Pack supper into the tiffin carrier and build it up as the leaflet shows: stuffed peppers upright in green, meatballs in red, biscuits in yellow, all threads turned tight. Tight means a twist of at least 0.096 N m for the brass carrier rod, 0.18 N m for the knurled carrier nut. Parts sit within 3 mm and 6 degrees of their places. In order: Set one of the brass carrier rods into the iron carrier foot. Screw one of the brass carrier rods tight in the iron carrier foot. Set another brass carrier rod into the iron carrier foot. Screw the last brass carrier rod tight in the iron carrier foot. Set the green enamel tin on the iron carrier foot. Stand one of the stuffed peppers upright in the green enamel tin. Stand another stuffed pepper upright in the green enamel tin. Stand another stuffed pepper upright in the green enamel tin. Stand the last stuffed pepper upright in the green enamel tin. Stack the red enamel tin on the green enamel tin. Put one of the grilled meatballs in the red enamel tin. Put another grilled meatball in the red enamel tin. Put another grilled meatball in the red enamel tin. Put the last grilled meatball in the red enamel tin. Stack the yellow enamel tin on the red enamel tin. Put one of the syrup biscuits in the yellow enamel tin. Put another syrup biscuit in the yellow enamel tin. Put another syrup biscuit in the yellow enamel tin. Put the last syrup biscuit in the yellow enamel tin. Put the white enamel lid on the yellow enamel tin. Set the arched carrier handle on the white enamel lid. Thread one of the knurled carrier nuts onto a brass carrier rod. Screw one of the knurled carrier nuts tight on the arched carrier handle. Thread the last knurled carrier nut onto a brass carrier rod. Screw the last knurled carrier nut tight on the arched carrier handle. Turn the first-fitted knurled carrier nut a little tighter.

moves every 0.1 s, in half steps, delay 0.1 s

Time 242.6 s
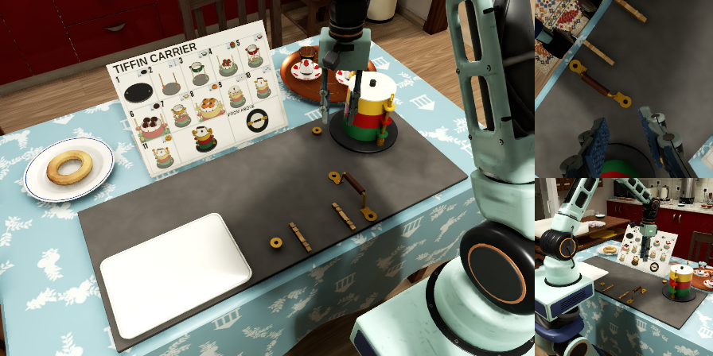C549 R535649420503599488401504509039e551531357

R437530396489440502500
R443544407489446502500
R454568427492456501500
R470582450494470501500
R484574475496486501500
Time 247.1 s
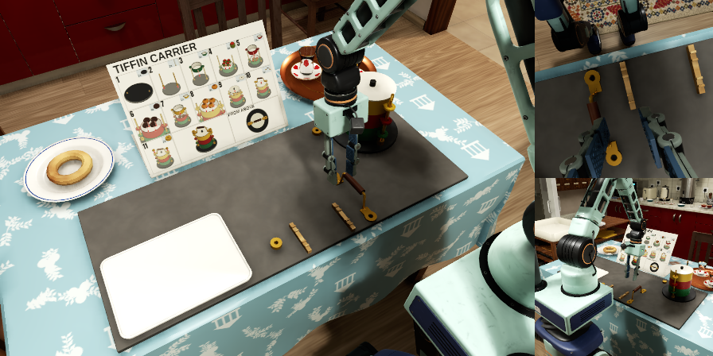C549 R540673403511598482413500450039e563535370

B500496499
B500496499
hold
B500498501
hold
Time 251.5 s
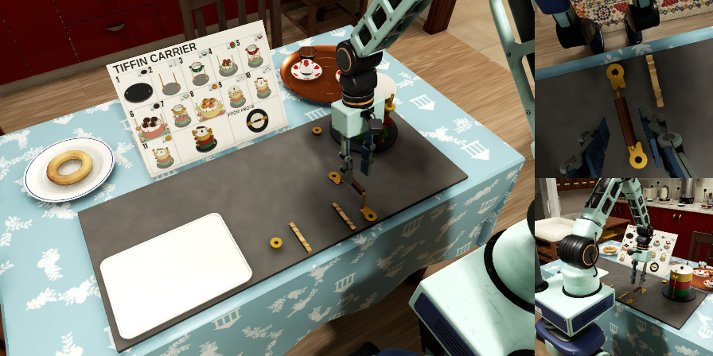C549 R550679407511598482414500450040e567538376

R500538500
R500530500
R500514500
R500504500
hold
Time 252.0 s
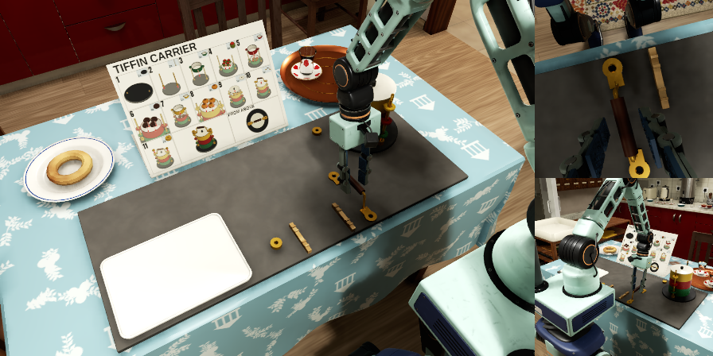C549 R550688408511598482414500450039e564544381

R500500500502500500460
hold
hold
hold
hold
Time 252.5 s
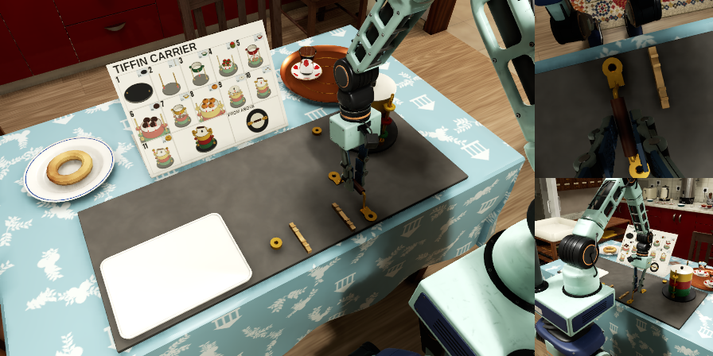C549 R550688408511598483414500450015e564543380

hold
hold
hold
R500478500
R500452500
R500422502
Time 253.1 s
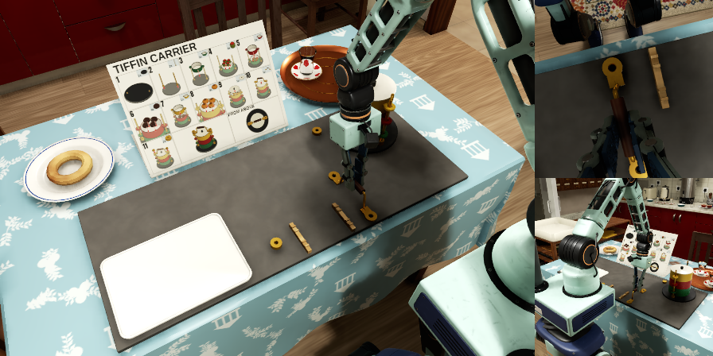C549 R550688408511598483414500450014e564542379

R501402508
R505396519498500500500
R506396534
R509402552
R512408571
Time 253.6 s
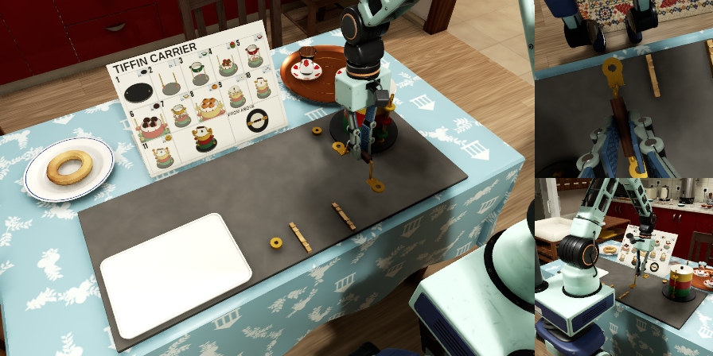C549 R551661412510598483414500450014e573530368

R515420590498502500500
R516432604
R519442615500502500500
R520452617
R519460611502502500500
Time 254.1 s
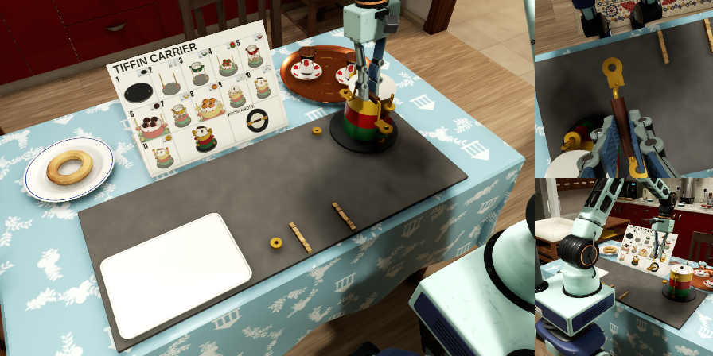C549 R555639437510598481413499451014e576533375

R516466604
R512490581502502500500
R509518554
R505538531
R502544514
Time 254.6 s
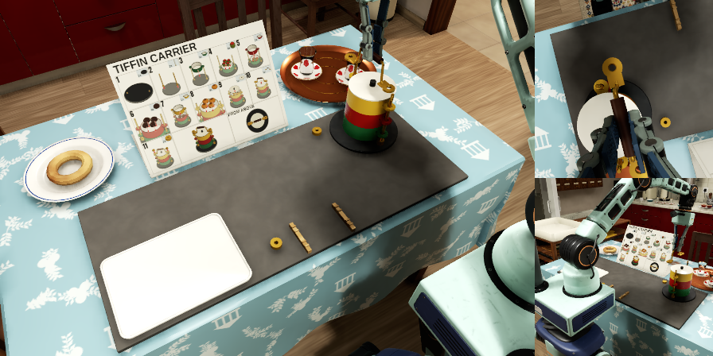C549 R559633460509598481412499452014e577548391

R501528504
hold
hold
R500500500
R502500502
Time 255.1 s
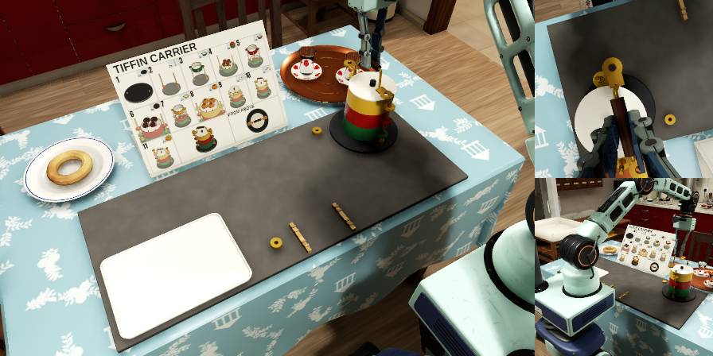C549 R560640463509598482412500452014e576551393

R514500513
R526500523500502498500
R526504523
R517508517
R509508508500500500500
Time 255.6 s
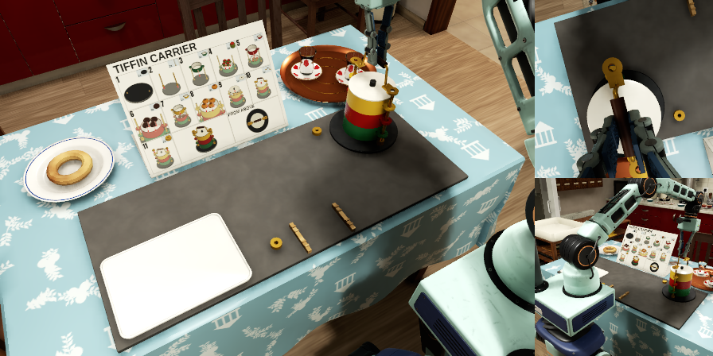C549 R565641467510598482412500453014e578554395

R504508503
R500510500
R498512500
R498516500
R500520500
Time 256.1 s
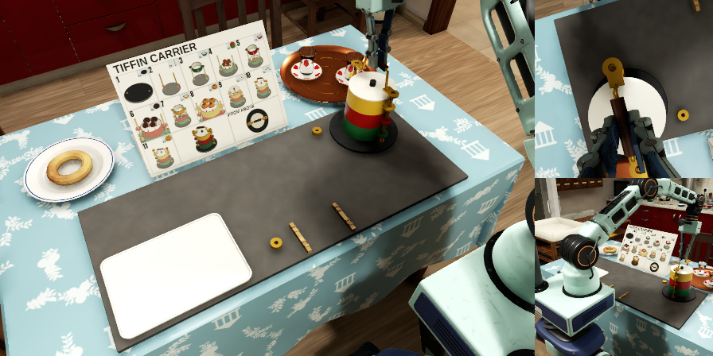C549 R565644467510598482412500453014e578555397

R500522500
R500520500
R500512500
hold
hold
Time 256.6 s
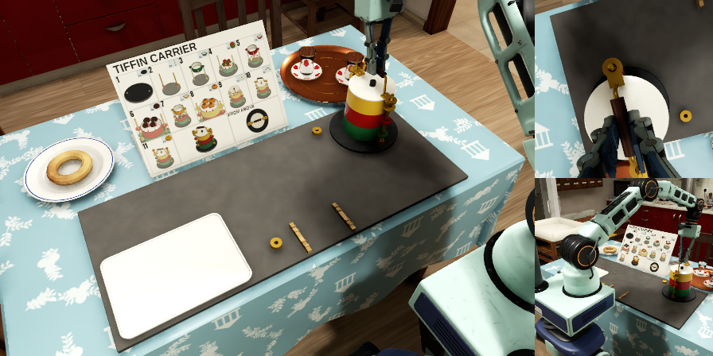C549 R565649467510598482412500453014e578557397

R500502500500500500517
hold
hold
hold
hold
hold
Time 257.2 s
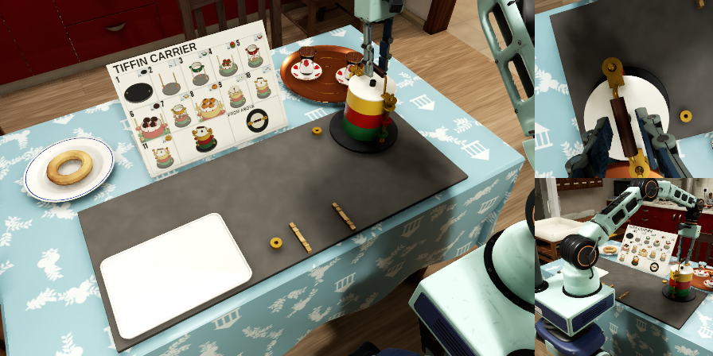C549 R565649467510598482412500453032e578557397

R500488500
R500466500
R494446499500498500500
R486440498502496502500
R468458496504492503510
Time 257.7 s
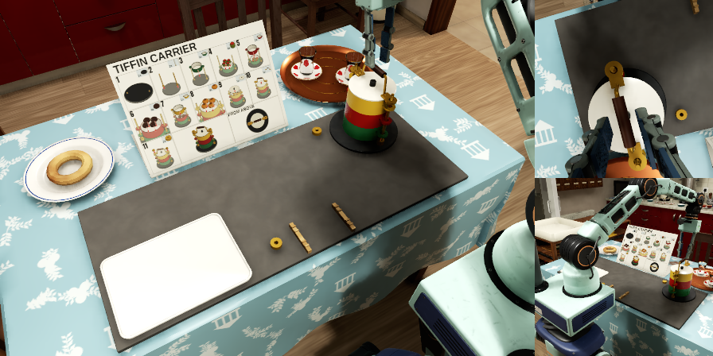C549 R565640467510598482412500452032e578555396

R448492495507486505500
R428530494509482508500
R408556490512476510500
R404576491514474511500
R412590493512478510500
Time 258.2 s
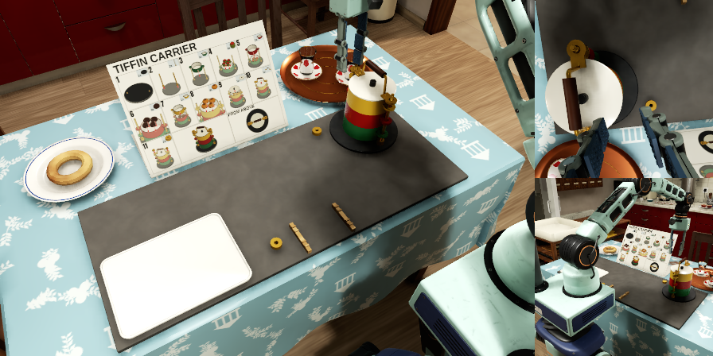C549 R546645466505600492422499438042e573552392

R428602494511482508500
R452606496509488506500
R476608498505494505500
R490610500
R498596502
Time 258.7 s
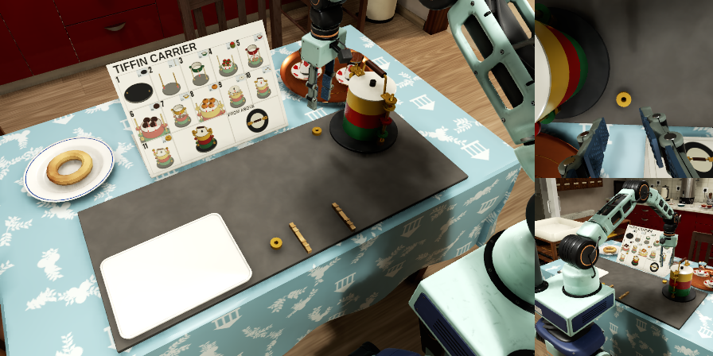C549 R532671465501600499430500429042e566560395

R500572500
R502546500
R502520500
hold
R500498500500498500500
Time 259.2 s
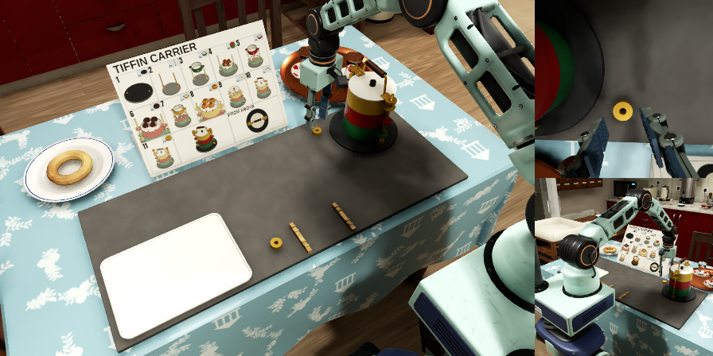C549 R532688465500600500430500429042e564569399

hold
hold
R500518502
R497536504
R497542506
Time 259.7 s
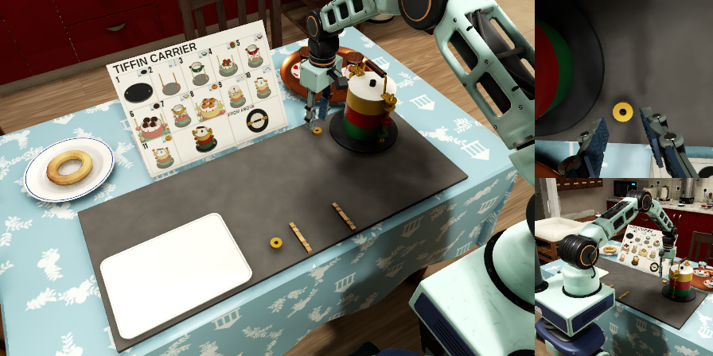C549 R532690465500600499430500428042e564570399

R497536504502500500500
R500522502
hold
R500498500
R500498500500500500477
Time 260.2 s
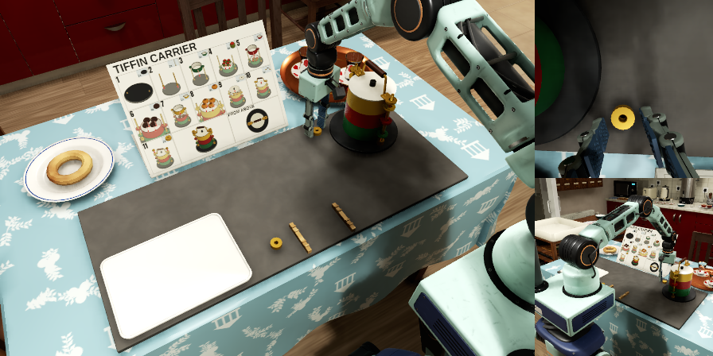C549 R531697466500600500430500428042e563576401

hold
hold
hold
hold
hold
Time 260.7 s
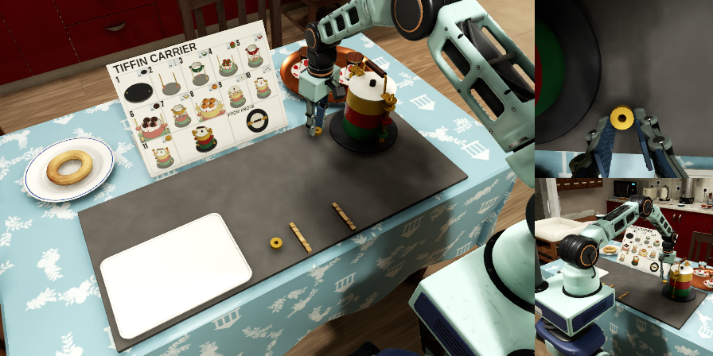C549 R531697466500600500430500428026e563576401

R500500500500500500492
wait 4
R500478500
R500450500
R500418500
R502400498
R506390503500494500500
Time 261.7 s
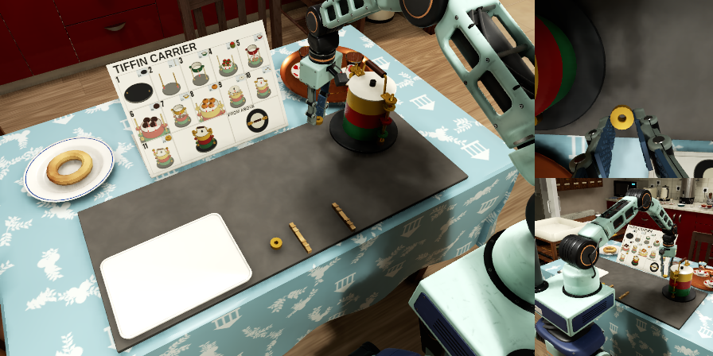C549 R531687466500600500430500428026e564569399

R515390509498486500500
R527392519498476500500
R539388531498464500500
R552394540498452500500
R563402547500442498500
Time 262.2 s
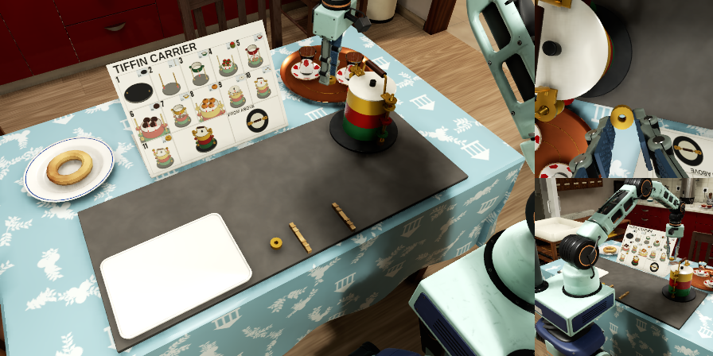C549 R538653471500600500449500414026e571555394

R565412548500440498500
R558428543500446500500
R547460535500456500500
R532496526500470500500
R518526515500482498500
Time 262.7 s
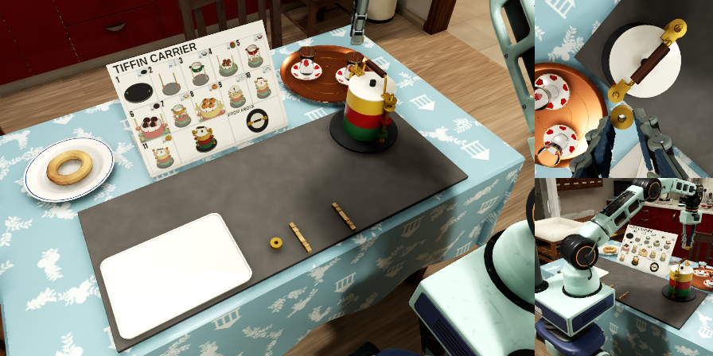C549 R554634482500600500495500400026e582556398

R507540505500492498500
R502528502
R500508502
hold
hold
R498520500
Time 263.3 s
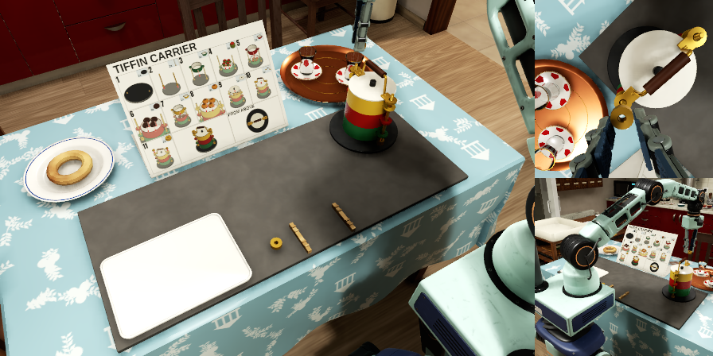C549 R556640483500600500501500400026e583558400

R496540499
R496546499
R498536500
R500520500
hold
